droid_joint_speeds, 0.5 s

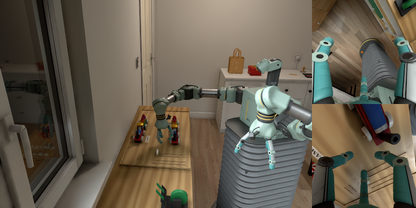R joints 87 37 -90 74 -123 112 80, 562 -258 851, -13 4 -99, -18 98 6, 57, tips 0 -37 147, 32 19 147, -31 18 147. L joints 148 66 -117 105 -117 142 -48, 364 399 1131, 0 0 -100, 85 -52 0, 142, tips 0 82 147, 71 -41 147, -71 -41 147. Torso joints 295. Base. Camera 965 1107 1697, -23 -89 -39, -97 25 0

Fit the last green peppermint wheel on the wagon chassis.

[0.09, -0.11, -0.16, 0.08, 0.05, -0.25, -1.18, 0.60, 0.000, 0.000, 0.000, 0.000, 0.000, 0.000, 0.000, 0.000, 0.000, 0.00, 0.00, 0.00, 0.00, 0.00, 0.00, 0.00, 0.00, 0.000, 0.000, 0.000, 0.000, 0.000, 0.000, 0.000, 0.000, 0.000, 0.000, 0.000, 0.000, 0.000]
